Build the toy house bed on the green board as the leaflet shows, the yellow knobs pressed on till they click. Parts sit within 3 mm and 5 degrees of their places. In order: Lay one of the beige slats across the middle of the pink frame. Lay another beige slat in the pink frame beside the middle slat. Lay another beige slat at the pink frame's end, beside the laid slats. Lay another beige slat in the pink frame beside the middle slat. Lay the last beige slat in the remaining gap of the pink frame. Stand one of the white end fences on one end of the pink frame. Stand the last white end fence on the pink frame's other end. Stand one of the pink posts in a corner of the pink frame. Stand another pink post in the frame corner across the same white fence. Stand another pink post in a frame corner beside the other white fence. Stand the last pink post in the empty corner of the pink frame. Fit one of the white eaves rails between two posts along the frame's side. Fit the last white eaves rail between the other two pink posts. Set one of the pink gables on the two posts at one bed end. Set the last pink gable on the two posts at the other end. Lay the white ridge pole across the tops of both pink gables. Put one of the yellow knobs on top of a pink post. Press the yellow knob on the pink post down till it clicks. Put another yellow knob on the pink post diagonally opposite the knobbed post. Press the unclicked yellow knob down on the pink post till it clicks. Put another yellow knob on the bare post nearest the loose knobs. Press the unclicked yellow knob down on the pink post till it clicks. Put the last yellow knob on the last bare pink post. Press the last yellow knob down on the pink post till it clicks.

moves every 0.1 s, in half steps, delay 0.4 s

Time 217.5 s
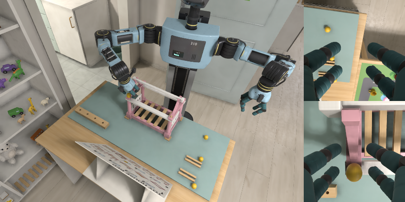C548 R477685433516594530586501449031t519476631i519523631m481527631r481471632e437636487 L621661389500600500592500460033t518525631i519475631m481475631r481525631e670634441

R500476504
R500466502
R500466502
hold
R500488502
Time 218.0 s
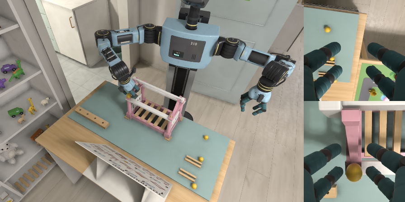C548 R477684433516594530586501449032t519476631i519524631m481524631r481476631e437636487 L621661389500600500592500460033t518525631i519475631m481475631r481525631e670634441

hold
hold
hold
Rm500493500r500507500
Rm500491501r500509501
